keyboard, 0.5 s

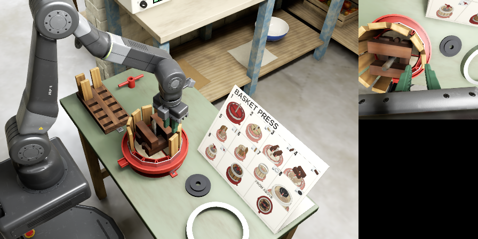R -17 998 854, 0 100 0, 76 0 -64, 25. Base. Camera 1210, 1 75 66, 100 -1 0

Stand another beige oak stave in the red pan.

> a92 r11 w81 e4 z5
